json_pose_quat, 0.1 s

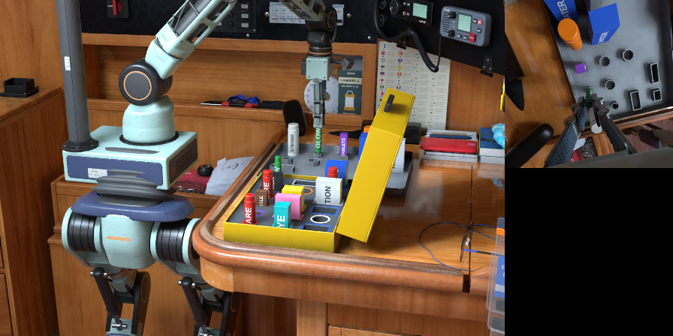R 347 -375 114, 0 0 -100, -100 0 0, 15. Base. Camera -1704 -760 720, 91 26 -34, 27 -96 -1
{"arm": {"position": [0.347, -0.375, 0.114], "rotation": [0.000, 0.708, -0.706, -0.001], "gripper": 0.015}, "base": [0.000, 0.000, 0.000]}

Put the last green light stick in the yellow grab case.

{"arm": {"position": [0.318, -0.378, 0.135], "gripper": 0.010}}
